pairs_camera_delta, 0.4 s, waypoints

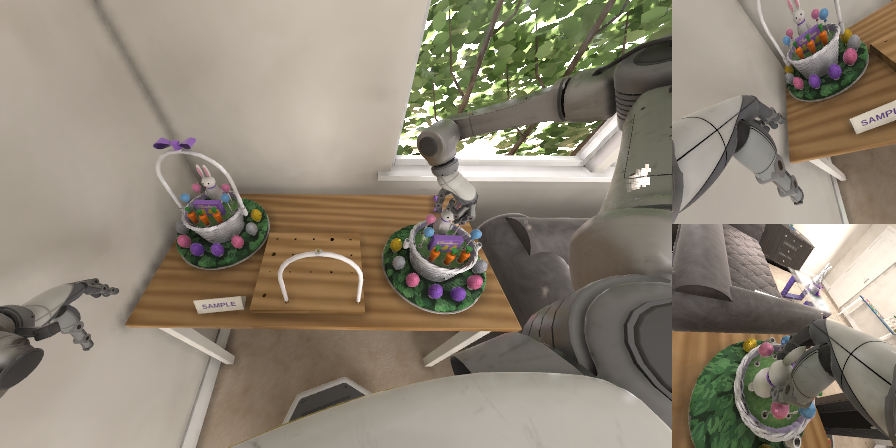R 341 -31 683, 0 64 77, 75 51 -42, 41, tips 14 21 134, 25 78 136, 7 78 136, -11 45 65. L -543 211 524, 0 66 76, 30 72 -63, 104, tips 9 10 133, 25 -112 135, 6 -113 135, -11 -113 131. Base. Head -17 49. Camera 719, 0 -66 -75

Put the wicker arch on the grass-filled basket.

R: position x=+0 y=+0 z=+0 grip=+22 thumb thumb_x=-2 thumb_y=-10 thumb_z=+0 index index_x=+0 index_y=+12 index_z=+0 middle middle_x=+0 middle_y=+12 middle_z=+0 ring ring_x=+1 ring_y=-1 ring_z=+6 | L: position x=+0 y=+0 z=+0 rotation rx=+0.0 ry=+0.1 rz=+0.0 | base forward=+0 left=+0 turn_left=+0.0 | head pan=+0.2 tilt=+0.0
